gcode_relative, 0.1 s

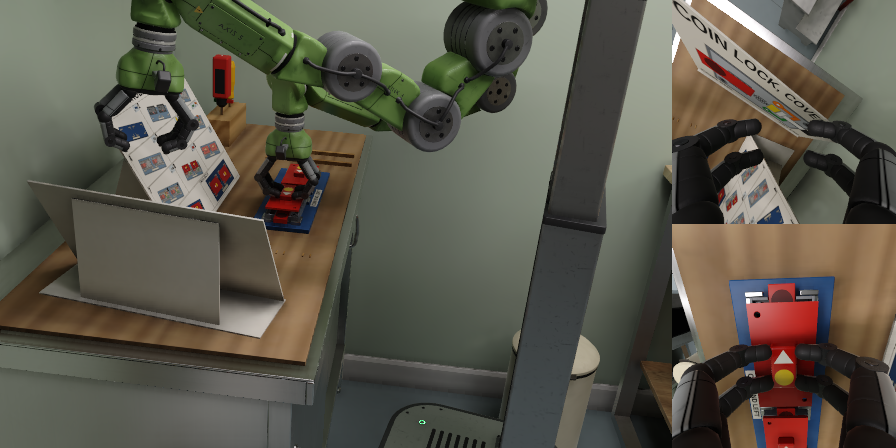R 452 140 48, -1 0 -100, 98 20 -1, 21, tips 18 -19 130, 18 19 129, -18 19 129, -18 -19 129. L 522 559 264, 11 9 -99, 75 65 14, 45, tips 18 31 131, 18 -30 131, -18 -30 131, -18 29 130. Base. Camera -54 1448 621, 26 -87 -41, -95 -32 6

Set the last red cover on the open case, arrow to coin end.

T1 G91 G1 X-0.2 Y1.4 Z-1.4 A0.0 B0.0 C0.0 S6.7
T2 G91 G1 X0.0 Y0.0 Z0.0 A0.0 B0.0 C0.0 S44.6
